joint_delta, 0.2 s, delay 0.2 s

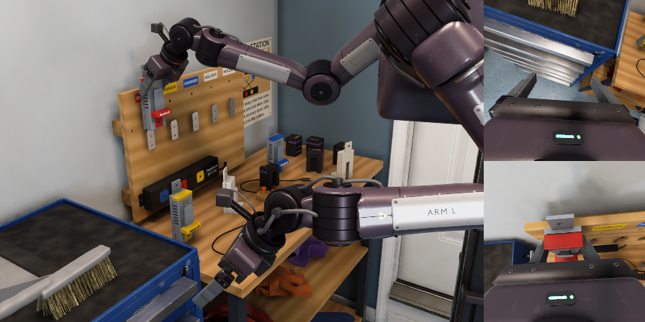R joints 44 5 -19 71 14 -76 17, 758 -202 411, 64 -17 -75, -26 -96 -1, 58. L joints -43 2 22 129 -31 -42 22, 364 304 218, 65 -1 -76, 0 -100 1, 110. Torso joints 945. Base. Camera 68 941 719, 33 -87 -37, -94 -34 -3

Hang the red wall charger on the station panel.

R513493506447489539498490 L500500500500500500500500 B500500500
